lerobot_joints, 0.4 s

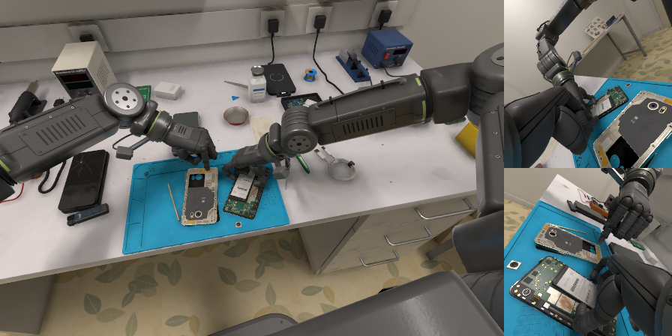R joints 100 50 -124 116 81 -24 18, 449 -100 7, -11 10 -99, 60 80 2, 30, tips 13 10 91, 14 67 92, 6 38 53, -9 37 47, -19 35 43. L joints 79 26 -89 81 132 -63 -75, 478 -22 63, -11 -25 -96, 39 88 -28, 0, tips 17 -37 67, 15 -40 105, 5 -36 62, -8 -34 55, -18 -32 50. Torso joints 592. Base. Head -17 52. Camera 126 -22 494, 58 -18 -79, -29 -96 0
{"right_j1.pos": 99.9, "right_j2.pos": 49.6, "right_j3.pos": -124.2, "right_j4.pos": 116.2, "right_j5.pos": 80.7, "right_j6.pos": -24.5, "right_j7.pos": 18.1, "right_grip.pos": 37, "right_thumb_x.pos": 12.6, "right_thumb_y.pos": 9.9, "right_thumb_z.pos": 90.8, "right_index_x.pos": 14.5, "right_index_y.pos": 67.4, "right_index_z.pos": 92.3, "right_middle_x.pos": 5.5, "right_middle_y.pos": 37.8, "right_middle_z.pos": 52.8, "right_ring_x.pos": -9.0, "right_ring_y.pos": 36.6, "right_ring_z.pos": 46.9, "right_little_x.pos": -18.6, "right_little_y.pos": 35.0, "right_little_z.pos": 42.5, "left_j1.pos": 79.0, "left_j2.pos": 26.5, "left_j3.pos": -88.6, "left_j4.pos": 80.6, "left_j5.pos": 131.6, "left_j6.pos": -62.8, "left_j7.pos": -74.8, "left_grip.pos": 0, "left_thumb_x.pos": 17.3, "left_thumb_y.pos": -36.9, "left_thumb_z.pos": 67.4, "left_index_x.pos": 14.6, "left_index_y.pos": -40.0, "left_index_z.pos": 104.6, "left_middle_x.pos": 5.1, "left_middle_y.pos": -36.2, "left_middle_z.pos": 62.4, "left_ring_x.pos": -8.0, "left_ring_y.pos": -33.6, "left_ring_z.pos": 55.3, "left_little_x.pos": -18.2, "left_little_y.pos": -32.2, "left_little_z.pos": 50.3, "t1.pos": 591.6, "forward.pos": 0.0, "left.pos": 0.0, "turn_left.pos": 0.0, "pan.pos": -16.8, "tilt.pos": 52.2}

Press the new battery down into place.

{"right_j1.pos": 105.9, "right_j2.pos": 58.2, "right_j3.pos": -124.3, "right_j4.pos": 124.3, "right_j5.pos": 84.2, "right_j6.pos": -29.9, "right_j7.pos": 13.0, "right_grip.pos": 36, "right_thumb_x.pos": 13.2, "right_thumb_y.pos": 11.0, "right_thumb_z.pos": 90.9, "right_index_x.pos": 13.5, "right_index_y.pos": 67.5, "right_index_z.pos": 91.8, "right_middle_x.pos": 5.5, "right_middle_y.pos": 37.3, "right_middle_z.pos": 57.3, "right_ring_x.pos": -9.0, "right_ring_y.pos": 34.6, "right_ring_z.pos": 50.9, "right_little_x.pos": -18.1, "right_little_y.pos": 33.5, "right_little_z.pos": 45.6, "left_j1.pos": 78.6, "left_j2.pos": 23.5, "left_j3.pos": -89.5, "left_j4.pos": 81.1, "left_j5.pos": 130.3, "left_j6.pos": -59.7, "left_j7.pos": -72.8, "left_grip.pos": 0, "left_thumb_x.pos": 17.3, "left_thumb_y.pos": -37.0, "left_thumb_z.pos": 67.1, "left_index_x.pos": 14.3, "left_index_y.pos": -39.4, "left_index_z.pos": 104.0, "left_middle_x.pos": 5.1, "left_middle_y.pos": -36.2, "left_middle_z.pos": 62.4, "left_ring_x.pos": -8.0, "left_ring_y.pos": -33.6, "left_ring_z.pos": 55.2, "left_little_x.pos": -18.7, "left_little_y.pos": -32.3, "left_little_z.pos": 51.2, "t1.pos": 590.4, "forward.pos": 0.0, "left.pos": -0.1, "turn_left.pos": 0.0, "pan.pos": -17.0, "tilt.pos": 52.1}
